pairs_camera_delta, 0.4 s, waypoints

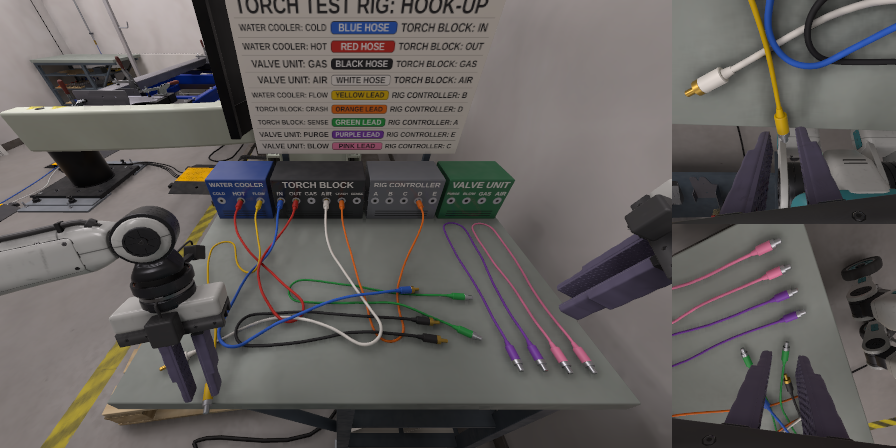R 334 104 345, -17 67 72, -51 56 -65, 27. L -211 256 386, 9 94 32, 98 -15 17, 27. Base. Head -2 41. Camera 485, 0 -76 -65

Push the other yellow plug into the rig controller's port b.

R: position x=+0 y=+0 z=+0 | L: position x=-1 y=+17 z=+15 rotation rx=+0.6 ry=+0.1 rz=+0.1 | base forward=+0 left=+0 turn_left=+0.0
